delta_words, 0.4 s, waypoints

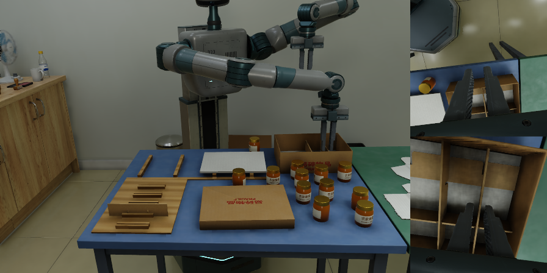R 451 544 1284, 0 100 0, 100 0 -7, 18. L 417 303 1518, -1 100 1, 100 1 -8, 18. Base. Camera 603, -2 35 94, 100 5 0

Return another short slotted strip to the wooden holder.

R down 15 near 1 tipaway 0 L right 0 B500500500
